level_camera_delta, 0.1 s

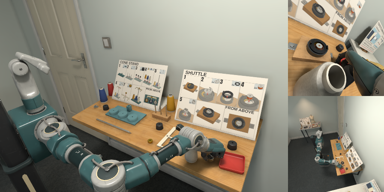R 231 654 613, 11 99 4, 89 -12 44, 0, tips 18 37 106, 22 53 109, 6 45 63, -10 43 56, -22 42 51. Base. Camera 664, -5 46 89, 99 10 0

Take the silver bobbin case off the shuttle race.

R501493500500500500500t500497500i500501500m500500501r500500500l500500500 B500500500
